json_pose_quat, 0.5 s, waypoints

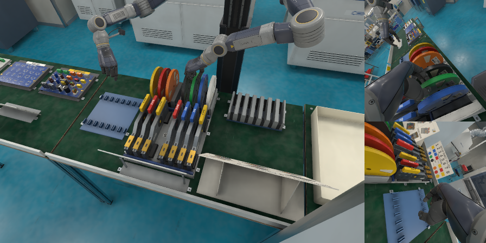R 444 -499 1011, 13 -13 -98, 71 71 0, 16, tips 15 25 124, 15 68 125, 6 43 74, -10 40 66, -21 39 59. L 334 -115 985, 0 0 -100, -1 100 0, 12, tips 15 -33 124, 23 -60 125, 6 -60 125, -10 -43 56, -22 -42 51. Base. Camera 1101 116 1716, -55 -23 -80, -31 95 -7
{"right": {"position": [0.444, -0.499, 1.011], "rotation": [0.083, 0.381, 0.920, -0.034], "gripper": 0.016, "thumb": [0.015, 0.025, 0.124], "index": [0.015, 0.068, 0.125], "middle": [0.006, 0.043, 0.074], "ring": [-0.010, 0.040, 0.066], "little": [-0.021, 0.039, 0.059]}, "left": {"position": [0.334, -0.115, 0.985], "rotation": [0.002, 0.004, -1.000, 0.001], "gripper": 0.012, "thumb": [0.015, -0.033, 0.124], "index": [0.023, -0.060, 0.125], "middle": [0.006, -0.060, 0.125], "ring": [-0.010, -0.043, 0.056], "little": [-0.022, -0.042, 0.051]}, "base": [0.000, 0.000, 0.000]}

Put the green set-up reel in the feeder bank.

{"right": {"position": [0.444, -0.499, 1.012], "gripper": 0.015, "index": [0.015, 0.067, 0.125], "middle": [0.006, 0.043, 0.075], "ring": [-0.010, 0.040, 0.065]}, "left": {"position": [0.334, -0.115, 1.028], "gripper": 0.019, "thumb": [0.015, -0.030, 0.124], "index": [0.023, -0.063, 0.125], "middle": [0.006, -0.064, 0.125], "ring": [-0.010, -0.042, 0.059], "little": [-0.021, -0.039, 0.055]}}
